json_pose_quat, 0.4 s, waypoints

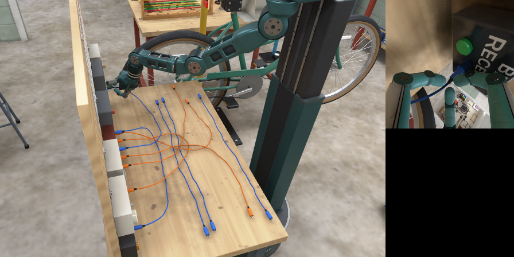R 592 -438 64, 57 -57 -59, 33 -50 80, 16, tips 0 -16 137, 14 8 137, -14 8 137. Base. Camera 796 859 938, -33 -67 -66, -91 41 5
{"arm": {"position": [0.592, -0.438, 0.064], "rotation": [0.408, 0.844, 0.289, 0.198], "gripper": 0.016, "thumb": [0.000, -0.016, 0.137], "index": [0.014, 0.008, 0.137], "middle": [-0.014, 0.008, 0.137]}, "base": [0.000, 0.000, 0.000]}

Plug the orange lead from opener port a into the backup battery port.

{"arm": {"position": [0.506, -0.446, 0.092], "rotation": [0.412, 0.887, 0.089, 0.188], "index": [0.014, 0.008, 0.136], "middle": [-0.014, 0.008, 0.136]}}
